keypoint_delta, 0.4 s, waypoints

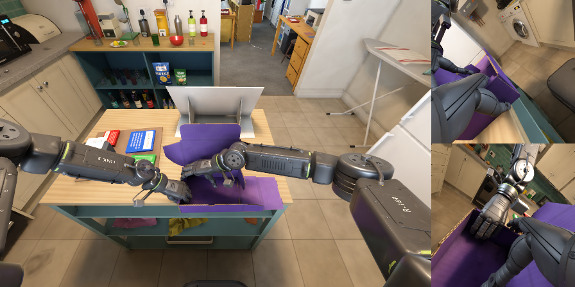R -63 557 323, -19 98 -5, -97 -18 18, 81, tips 13 -23 96, 17 102 97, 3 100 99, -11 103 94, -24 98 78. L -129 614 270, 4 100 -1, -100 4 4, 7, tips 13 -35 104, 18 -54 105, 3 -54 105, -11 -53 102, -24 -52 92. Base. Head 0 47. Camera 1492, 0 73 68, 100 0 0

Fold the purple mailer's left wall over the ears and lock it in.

R504485501498499497499498500t500512507i500485509m500488507r500487507l500488509 L500500500505500500496500500t500501500i500499500m500499500r500499500l500499500 B500500500
